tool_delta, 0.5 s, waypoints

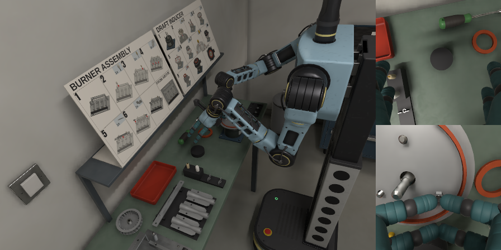R 89 788 1033, -1 100 8, -100 -1 -9, 2, tips 19 -8 109, 19 9 109, -19 6 108, -19 -6 108. L -29 691 835, -38 87 33, 65 0 76, 112, tips 19 66 131, 19 -66 131, -19 -66 131, -19 66 132. Base. Camera 876, -8 62 78, 99 13 0

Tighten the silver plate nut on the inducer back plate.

R511518501491500374506t500497500i500503500m500503500r500497500 L500500501500500500500t500500500i500500500m500500500r500500500
